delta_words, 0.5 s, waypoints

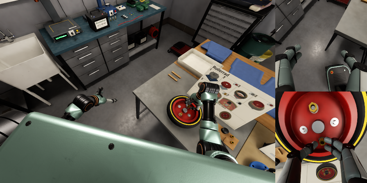R 387 699 293, 0 100 0, -48 0 88, 16, tips 0 -17 146, 12 16 146, -12 16 146. L -211 646 342, 25 79 56, 92 0 -40, 107, tips 0 63 145, 12 -61 147, -12 -62 147. Base. Camera 797, 0 86 51, 100 0 0

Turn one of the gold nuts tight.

R right 2 down 2 away 4 ccw 64t500500500i500500500m500500500 L right 0 close 1t500500500i500500500m500500500 B500500500
